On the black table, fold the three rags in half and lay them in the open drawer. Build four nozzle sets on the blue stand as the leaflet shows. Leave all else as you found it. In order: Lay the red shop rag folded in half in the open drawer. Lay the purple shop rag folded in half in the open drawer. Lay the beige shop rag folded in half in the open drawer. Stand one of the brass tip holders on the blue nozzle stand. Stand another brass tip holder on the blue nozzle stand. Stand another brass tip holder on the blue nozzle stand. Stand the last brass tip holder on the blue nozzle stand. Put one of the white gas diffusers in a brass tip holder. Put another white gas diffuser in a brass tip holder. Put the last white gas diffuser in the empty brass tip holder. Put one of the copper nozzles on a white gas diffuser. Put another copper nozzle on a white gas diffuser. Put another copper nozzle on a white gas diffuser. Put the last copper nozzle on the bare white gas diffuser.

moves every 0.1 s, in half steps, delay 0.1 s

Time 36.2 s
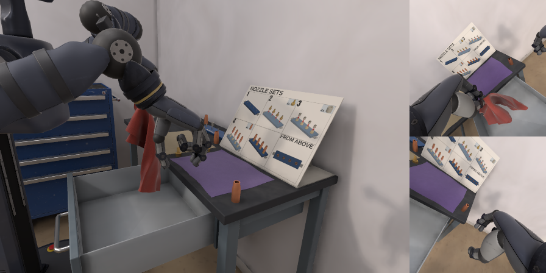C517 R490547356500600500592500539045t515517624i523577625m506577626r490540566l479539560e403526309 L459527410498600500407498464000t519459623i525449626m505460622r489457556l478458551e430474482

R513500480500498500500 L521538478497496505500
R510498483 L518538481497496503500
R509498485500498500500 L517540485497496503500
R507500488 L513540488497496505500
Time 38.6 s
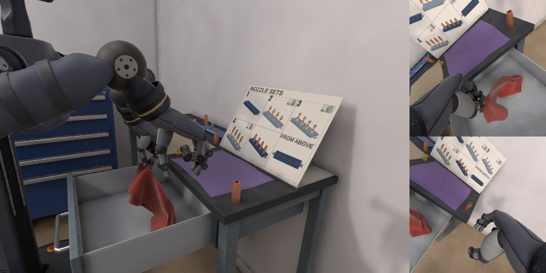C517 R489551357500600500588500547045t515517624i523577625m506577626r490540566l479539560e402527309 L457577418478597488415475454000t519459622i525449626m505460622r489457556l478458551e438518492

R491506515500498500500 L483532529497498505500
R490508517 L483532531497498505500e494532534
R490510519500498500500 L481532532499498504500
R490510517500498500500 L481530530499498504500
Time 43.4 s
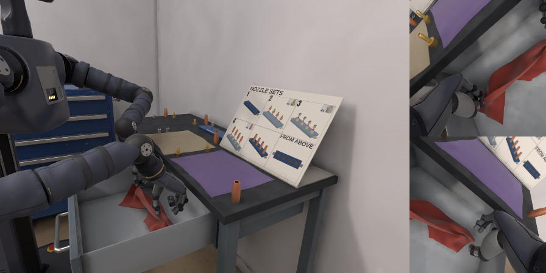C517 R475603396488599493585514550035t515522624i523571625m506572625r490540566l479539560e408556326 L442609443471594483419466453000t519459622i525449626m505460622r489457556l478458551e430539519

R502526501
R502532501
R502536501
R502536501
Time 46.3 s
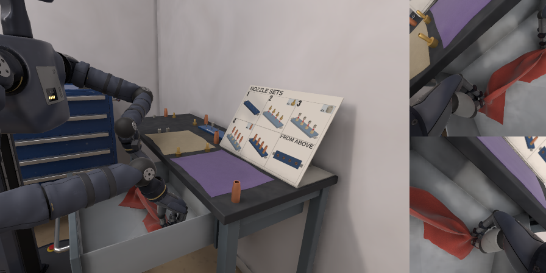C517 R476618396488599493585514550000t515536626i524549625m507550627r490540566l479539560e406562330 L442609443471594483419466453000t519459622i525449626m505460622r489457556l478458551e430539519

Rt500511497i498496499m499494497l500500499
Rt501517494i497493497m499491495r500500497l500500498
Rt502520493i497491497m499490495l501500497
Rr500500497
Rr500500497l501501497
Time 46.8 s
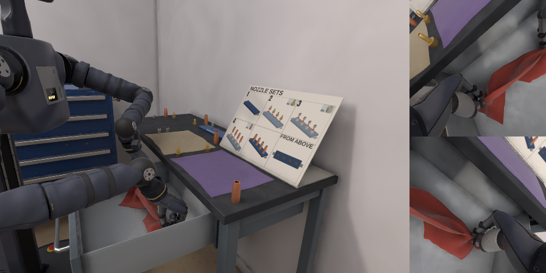C517 R476618396488599493585514550000t515537626i524549625m507549626r490540563l479539557e406562330 L442609443471594483419466453000t519459622i525449626m505460622r489457556l478458551e430539519

Rr500500497
Rr500500497l500500498
Rr500500497l500500498
Rl500500498
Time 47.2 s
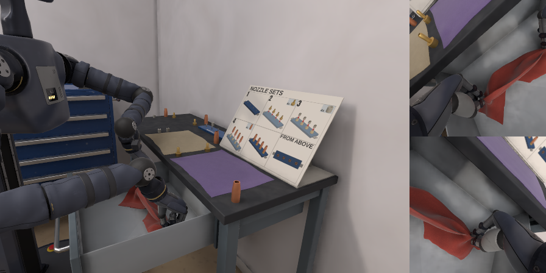C517 R476618396488599493585514550000t515537626i524548625m507549627r490540560l479539554e406562330 L442609443471594483419466453000t519459622i525449626m505460622r489457556l478458551e430539519

Rr500501497l500501498
Rl500501498
hold
Rr499501499l500501499
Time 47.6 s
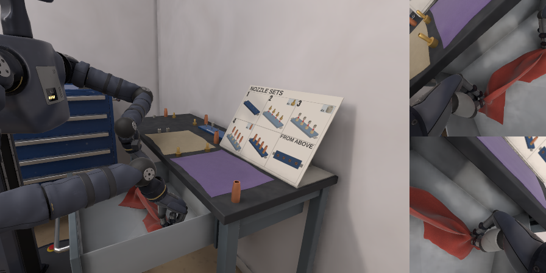C517 R476618396488599493585514550000t515537626i524548625m507549627r490541556l478541551e406562330 L442609443471594483419466453000t519459622i525449626m505460622r489457556l478458551e430539519

hold
Rr499502499
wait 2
R498490499 L500494500
R495480497499500502500 L498488499
R492468494497500505500 L495482497
R487460491495500505500 L493478496
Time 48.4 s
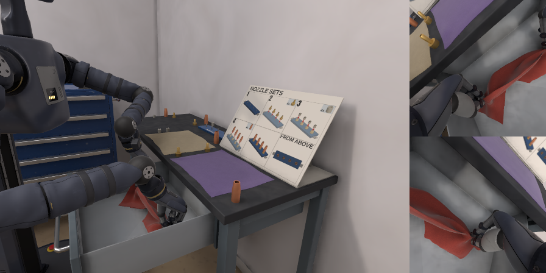C517 R476616396487599492585515550000t515537626i524548625m507549627r490543556l478541551e406560329 L442607443471594483419466453000t519459622i525449626m505460622r489457556l478458551e430538519

R485456489496500507500 L492476494e507486496
R483458490498500507500 L490476494e507486494
R482460488498500507500 L488476493e507486494
R482462488496500507500 L487476491e504492493
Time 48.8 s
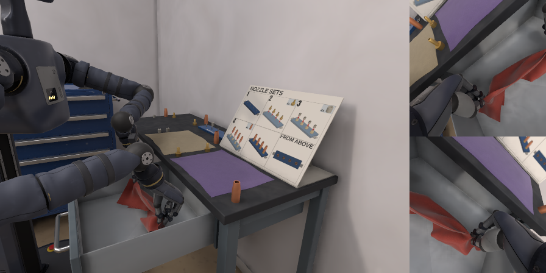C517 R472607394483598490585520549000t515537626i524548625m507549627r490543556l478541551e407556326 L440603442471594483419466453000t519459622i525449626m505460622r489457556l478458551e431535518

R480464487495500505500 L487476489e506492490
R478466487497500505500 L485476489e506494490
R477468483498500507500 L482476488
R475468484498500507500 L480476487
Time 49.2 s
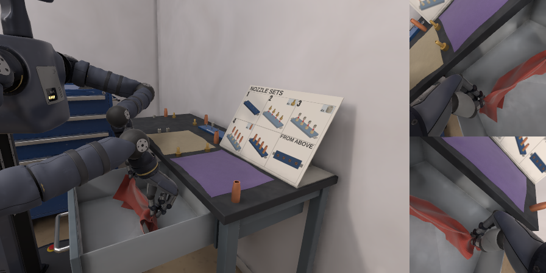C517 R467598390478597487583526549000t515537626i524548625m507549627r490543556l478541551e407552322 L436597439471594483419466453000t519459622i525449626m505460622r489457556l478458551e432534516

R475470482497500505500 L478478485
R472472480497500505500 L473478484
R470472479495500505500 L471476483
R468472479495500505500 L472476480
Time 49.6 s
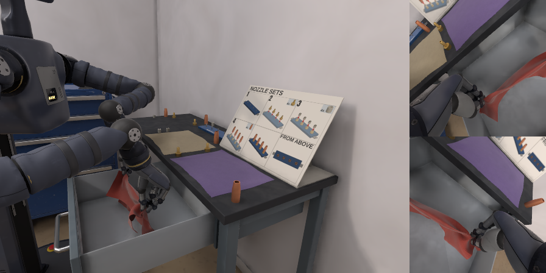C517 R462593387475596485583529548000t515537626i524548625m507549627r490543556l478541551e405547318 L432593437471594483419466453000t519459622i525449626m505460622r489457556l478458551e433534512

R468474479497500505500 L470478479
R467478477498500507500 L468478479
R472482480 L471482483e508488475
R480488487499500502500 L480488487e509480479
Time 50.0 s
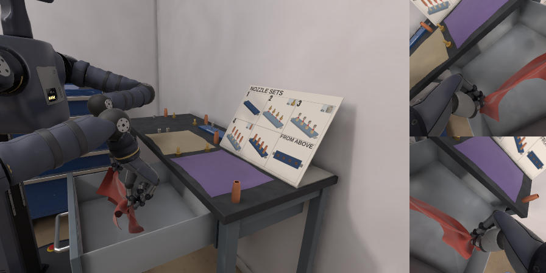C517 R455588382471594483582533547000t515537626i524548625m507549627r490543556l478541551e401540313 L425588432471594483418466453000t519459622i525449626m505460622r489457556l478458551e435533507

R490494494 L490494494e505486488
R496498499
hold
hold
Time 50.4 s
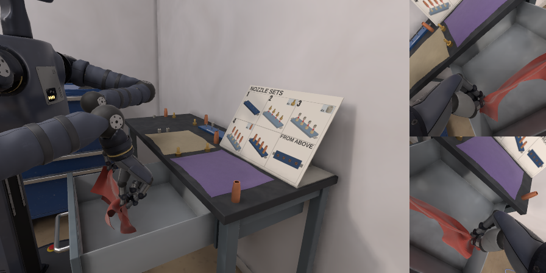C517 R452587381471594483581534547000t515537626i524548625m507549627r490543556l478541551e400539312 L423587431471594483419466453000t519459622i525449626m505460622r489457556l478458551e435531505

hold
hold
hold
hold
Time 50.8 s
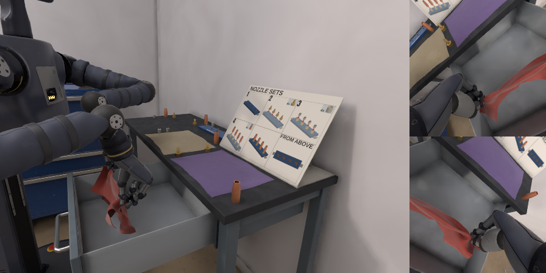C517 R452587381471594483581534547000t515537626i524548625m507549627r490543556l478541551e400539312 L423587431471594483419466453000t519459622i525449626m505460622r489457556l478458551e435531505

hold
hold
hold
hold
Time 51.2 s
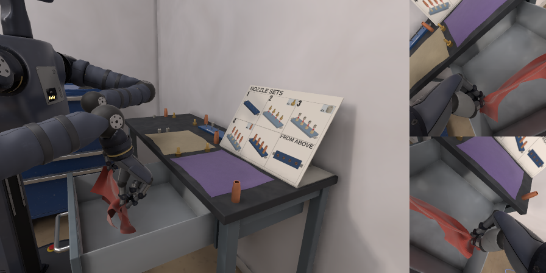C517 R452587381471594483581534547000t515537626i524548625m507549627r490543556l478541551e400539312 L423587431471594483419466453000t519459622i525449626m505460622r489457556l478458551e435531505

hold
hold
hold
hold
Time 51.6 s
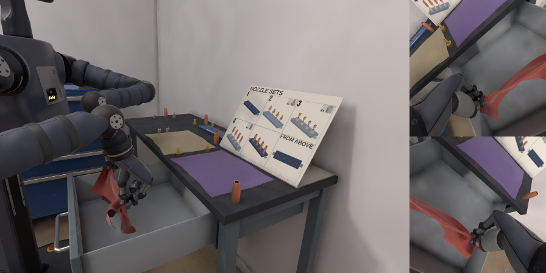C517 R452587381471594483581534547000t515537626i524548625m507549627r490543556l478541551e400539312 L423587431471594483419466453000t519459622i525449626m505460622r489457556l478458551e435531505

hold
hold
hold
hold
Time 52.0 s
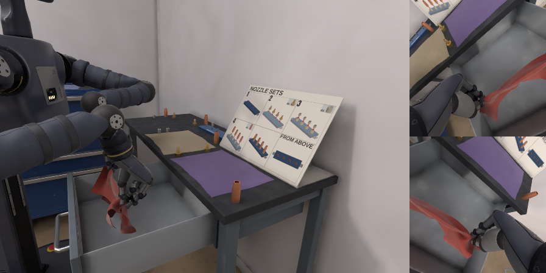C517 R452587381471594483581534547000t515537626i524548625m507549627r490543556l478541551e400539312 L423587431471594483419466453000t519459622i525449626m505460622r489457556l478458551e435531505

hold
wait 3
R502500501
R509500504 L507498504501498498500
R517500510501500498500 L517498510
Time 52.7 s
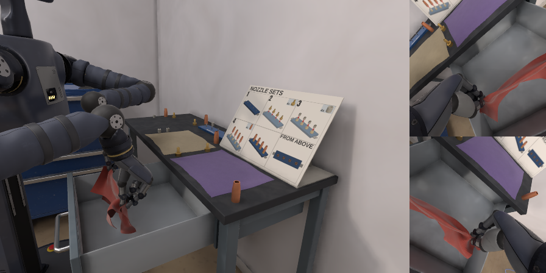C517 R453587381471594483581534547000t515537626i524548625m507549627r490543556l478541551e401539313 L423587431471594483419466453000t519459622i525449626m505460622r489457556l478458551e435531505

R527498518503500495500 L527500518503500495500
R535498522504500493500 L535500522504500493500
R537498523506500492500 L537500523504500493500
R535500522504500493500 L537500523504500493500
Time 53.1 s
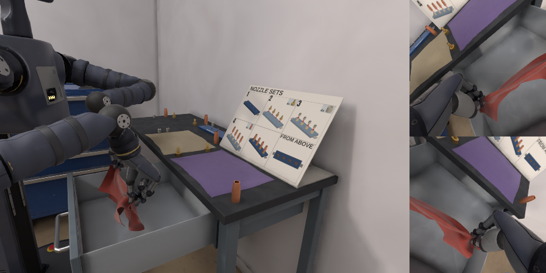C517 R459586385474595485582530548000t515537626i524548625m507549627r490543556l478541551e405544317 L430586435475596485417471452000t519459622i525449626m505460622r489457556l478458551e435529509

R535500522504500491500 L537500522504500493500
R535500522504500491500 L537498522506500490500
R537500522506500490500 L535498522506500490500e501480512
R537502522506500492500 L535502522506500492500
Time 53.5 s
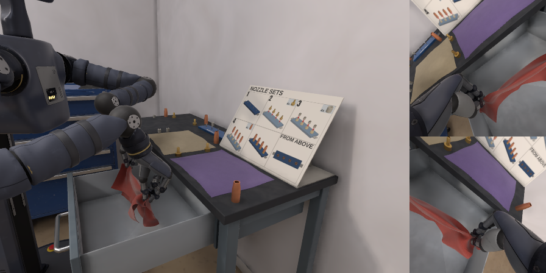C517 R467586389480597488584523549000t515537626i524548625m507549627r490543556l478541551e408548321 L438586440481597489416478451000t519459622i525449626m505460622r489457556l478458551e435526513

R537506523506500490500 L537508523506500490500
R538512525506500490500 L540514525506500490500
R534520520506500490500 L535520522506500490500
R525526516506500490500 L525524516506500490500
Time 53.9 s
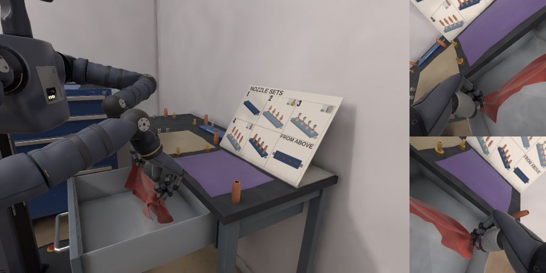C517 R475588394487599492585516550000t515537626i524548625m507549627r490543556l478541551e411552325 L446589445487599493415485450000t519459622i525449626m505460622r489457556l478458551e435524515

R510532508506500490500 L510530506504500491500
R500536500504500493500 L499536498502500493500
R492542494503500495500 L490540494503500495500e500520484
R488544493503500495500 L488544493503500495500e499522482
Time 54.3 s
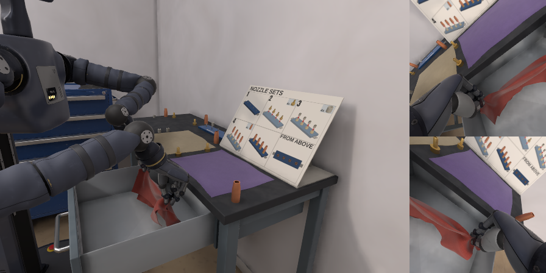C517 R478596395492600495586509550000t515537626i524548625m507549627r490543556l478541551e408554325 L448596446493600495414491450000t519459622i525449626m505460622r489457556l478458551e435528513

R483540492 L485542491e497526482
R480536489 L480536489e497524482
R478532485 L476532486e497524480
R473530482 L471530485e496524478
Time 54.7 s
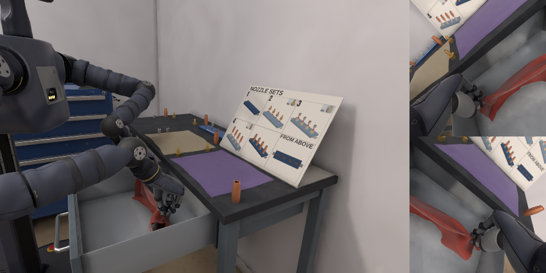C517 R474604393494600496586507550000t515537626i524548625m507549627r490543556l478541551e402555322 L445604444494600496414493450000t519459622i525449626m505460622r489457556l478458551e434533509

R468528481 L468528481
R466526480 L468526481
R466522482 L468524479
R468520481499500502500 L468520479499500502500
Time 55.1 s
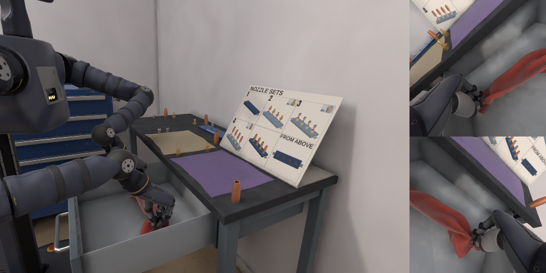C517 R467611389494600496586507550000t515537626i524548625m507549627r490543556l478541551e396553318 L437611439494600496414493450000t519459622i525449626m505460622r489457556l478458551e433539504

R468520479 L466518480
R466520480499500502500 L466518482499500502500
R464518480499500502500 L463518478499500502500
R465514478499500502500 L465516478499500502500e481540484
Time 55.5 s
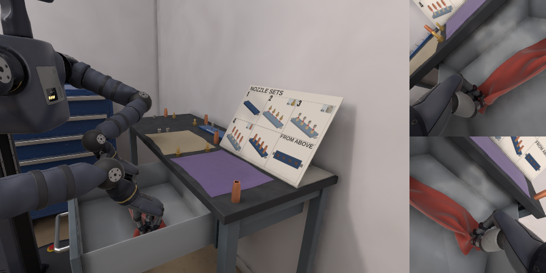C517 R460614385492600495586509550000t515537626i524548625m507549627r490543556l478541551e391549315 L431614436492600496414491450000t519459622i525449626m505460622r489457556l478458551e431544500

R472510480499500502500 L473510482e477544491
R478506487 L479506489e482532494
R488504495 L488504495e491516496
hold
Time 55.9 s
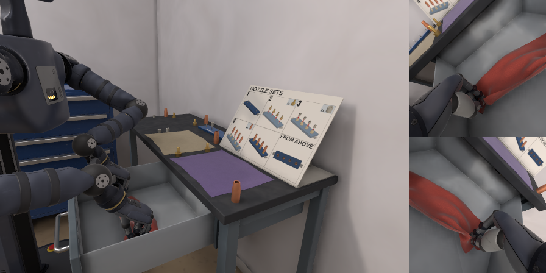C517 R454616382491599495586510550000t515537626i524548625m507549627r490543556l478541551e388546312 L425616432492600495414490450000t519459622i525449626m505460622r489457556l478458551e427551498

hold
hold
Lt501471484i492522489
Rt501512495i499499499m499498497r500499502l500500501 Lt499481491i495513494m500500497r500501502l500501501
Rt500496498i501512501m499512499r500499504l500499503 Lt497502499i499494499m501483502r501503506l501501503
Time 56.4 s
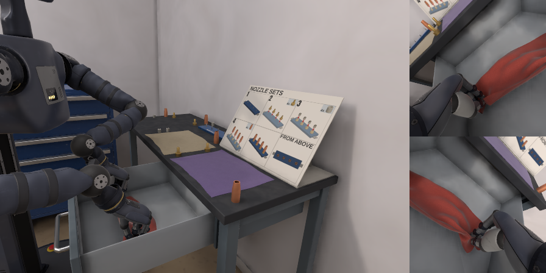C517 R454616382491599495586510550000t515537626i524549625m507549626r490542556l478541551e388546312 L425617432492600495414490450000t519459622i525449626m505460622r489457556l478458551e427551498

Rt500486499i500518501m500520500r500498508l500499505 Lt496518502i500483500m501471504r501502509l501502507
Rt500483499i500521500m499519499l501499504 Lt495522503i500481499m501474504r500501507l501501505
Rt500487500i499516499m500514499 Lt495521502i499483499m499476502r500500504l500501502
Ri499508499m500506499r500500502l500500502 Lt499508500i499492499m499491500r500500502l500500502
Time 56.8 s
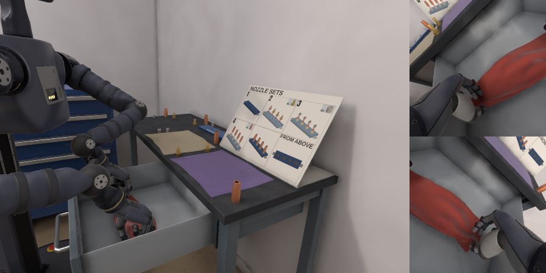C517 R454616382491599495586510550031t515523624i524569626m506570625r490540564l478540556e388546312 L425617432492600495414490450032t515477624i524430625m507431625r490459565l479460557e427551498

Rr500500502 Lt500501500i499498500m500497500
Rm500500501l500500502 Li500501501
Ll500500501
Li500501500
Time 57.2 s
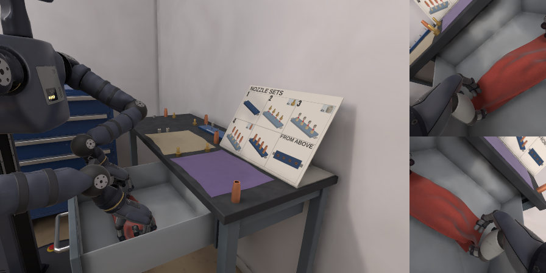C517 R454616382491599495586510550035t515521624i524572625m507572626r490540566l479539559e388546312 L425617432492600495414490450035t515478624i524428625m507428625r490459566l479461560e427551498

hold
Rl501499501 Ll501501501
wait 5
R500486500 L500486500e497506505
R500472500 L500472500
R500456500 L498458501
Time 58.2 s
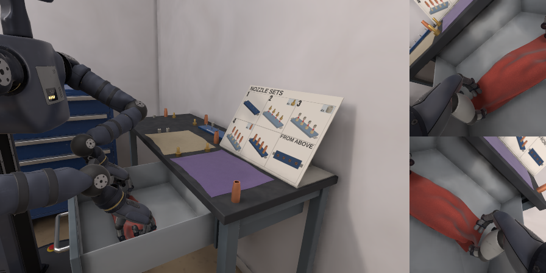C517 R455615382491599495586510550035t515521624i524572625m507572626r490540566l479539559e389545311 L425615432492600495414490450035t515478624i524428625m507428625r490459566l479461560e427552499

R500448500 L500448500
R505446503 L505446503499500502500
R510450506499500502500 L510450506e513474511
R521454511 L520454513499500502500e519458516
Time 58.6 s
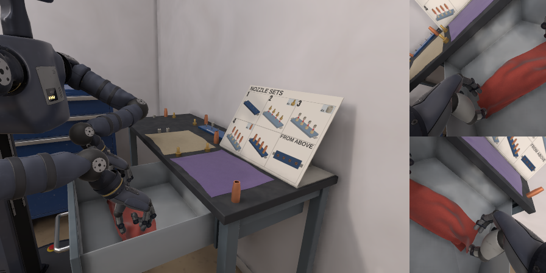C517 R455604382491599495586510550035t515521624i524572625m507572626r490540566l479539559e391540310 L426604433491599494414489450035t515478624i524428625m507428625r490459566l479461560e429548500

R531456517499500502500 L530456519e524442523
R541460522499500504500 L538460525499500502500e525436531
R546464525 L542464528e516448537
R541472522499500502500 L540470527499500502500e508462537
